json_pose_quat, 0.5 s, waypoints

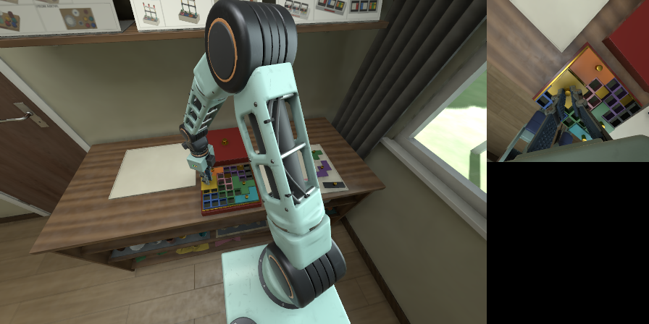R 430 206 123, 1 1 -100, 86 -50 0, 14. Base. Camera -4 121 734, 63 -11 -77, -18 -98 0
{"arm": {"position": [0.430, 0.206, 0.123], "rotation": [0.002, -0.867, -0.498, -0.006], "gripper": 0.014}, "base": [0.000, 0.000, 0.000]}

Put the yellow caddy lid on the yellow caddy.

{"arm": {"position": [0.432, 0.205, 0.100], "rotation": [0.003, -0.867, -0.498, -0.005], "gripper": 0.000}}
